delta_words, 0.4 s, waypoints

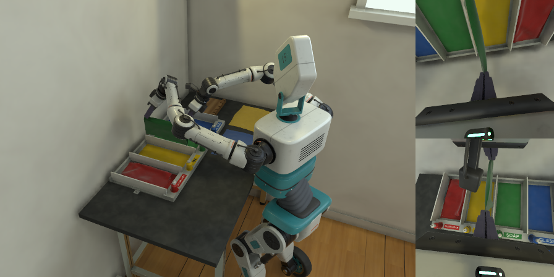R -106 1023 1484, -48 87 7, 38 14 91, 2. L -299 1022 1562, -50 84 20, -38 0 -93, 2. Base. Camera 2058, 1 60 80, 100 -1 0

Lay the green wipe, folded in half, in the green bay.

R down 45 away 1 tipaway 1 open 1 L down 47 away 1 tipaway 0 close 2 B500500500
